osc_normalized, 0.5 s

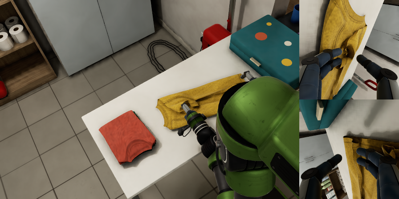R 473 -199 52, 80 -18 -58, -55 17 -82, 30, tips 0 -24 145, 12 24 147, -12 23 147. L 486 104 58, 80 -18 -57, 60 12 79, 31, tips 0 25 146, 12 -23 147, -12 -23 147. Base. Camera -92 488 1136, 55 -22 -81, -51 -85 -12

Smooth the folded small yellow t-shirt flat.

[-0.076, 0.020, 0.081, 0.000, 0.000, 0.000, 0.52, 0.000, 0.000, 0.000, 0.000, 0.000, 0.000, 0.000, 0.000, 0.000, -0.075, 0.019, 0.082, 0.000, 0.000, 0.000, 0.52, 0.000, 0.000, 0.000, 0.000, 0.000, 0.000, 0.000, 0.000, 0.000, 0.000, 0.000, 0.000]
